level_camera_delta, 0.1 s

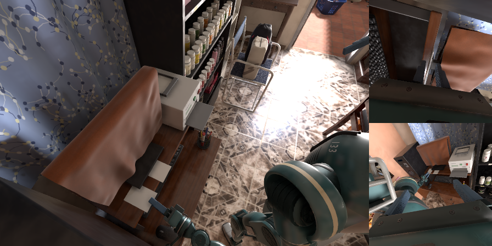R 499 291 427, -89 37 -25, -17 22 96, 110. L -119 716 143, -82 0 57, 0 -100 0, 24. Camera 719, 0 81 58, 100 0 0

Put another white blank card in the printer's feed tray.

R500500500 L495500502500500500500
